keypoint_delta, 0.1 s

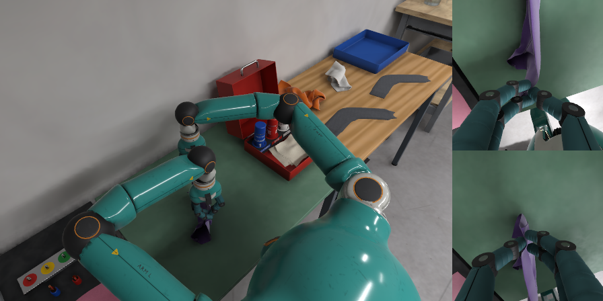R -128 794 716, 0 100 -1, 96 1 29, 0, tips 0 -10 146, 12 4 147, -12 6 147. L -73 789 526, 0 100 0, 95 0 30, 0, tips 0 9 144, 12 -3 146, -12 4 143. Base. Camera 948, -2 70 71, 100 2 0

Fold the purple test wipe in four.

R500481509501500505503500499t500518492i500488494m500487494 L477483502500500497498500503t500489495i500511495m500503499 B500500500
